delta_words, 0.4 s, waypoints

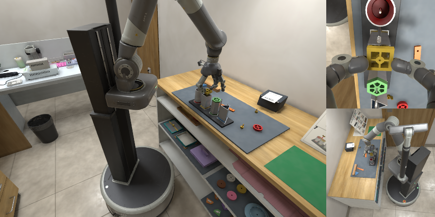R 253 468 842, 0 100 0, 88 0 48, 33, tips 0 -30 158, 30 98 175, 0 26 160, -30 95 176. Base. Camera 605, -1 58 82, 100 2 0

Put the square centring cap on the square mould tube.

R down 12 near 5 tipaway 0 close 15t500507497i500500500m500490496r500500500 B500500500
